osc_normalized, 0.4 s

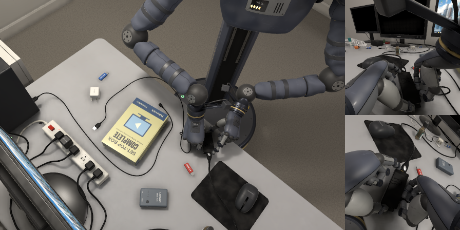R 410 -120 4, -18 13 -97, 98 3 -18, 0, tips 13 37 107, 19 56 108, 7 45 63, -10 43 56, -22 42 51. L 420 -76 31, 38 -58 -72, -92 -22 -31, 60, tips 14 3 125, 12 -98 124, 7 -45 63, -10 -43 56, -22 -42 51. Base. Camera 880 -230 1028, -48 0 -88, -14 99 7

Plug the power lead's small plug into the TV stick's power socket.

[0.011, -0.044, -0.005, 0.000, 0.000, 0.000, 0.99, 0.001, -0.010, 0.007, -0.001, 0.006, 0.006, 0.000, 0.000, 0.000, 0.000, 0.000, 0.000, 0.000, 0.000, 0.000, 0.000, 0.000, 0.000, 0.000, 0.000, 0.000, 0.18, 0.000, 0.000, 0.000, 0.000, 0.000, 0.000, 0.000, 0.000, 0.000, 0.000, 0.000, 0.000, 0.000, 0.000, 0.000, 0.000, 0.000, 0.000]
